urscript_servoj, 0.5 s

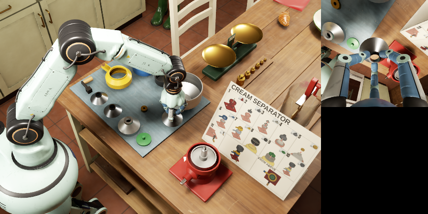R joints 34 28 95 5 52 52, 432 -287 200, 1 1 -100, 2 -100 -1, 26, tips 0 -21 146, 19 11 146, -18 11 146. Torso joints 302. Base. Camera -224 -810 1303, 46 41 -78, 66 -75 0
servoj([0.5883, 0.4887, 1.6561, 0.0836, 0.9087, 0.9150])
rq_move(208)
set_thumb([0.000, -0.021, 0.146])
set_index([0.019, 0.011, 0.146])
set_middle([-0.018, 0.011, 0.146])
set_torso([0.302])
set_base([0.000, 0.000, 0.0000])

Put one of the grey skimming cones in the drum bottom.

servoj([0.7749, 0.5662, 1.3954, 0.0807, 1.0979, 0.7435])
rq_move(234)
set_thumb([0.000, -0.014, 0.143])
set_index([0.009, 0.005, 0.141])
set_middle([-0.008, 0.005, 0.141])
set_base([0.000, 0.000, -0.0001])
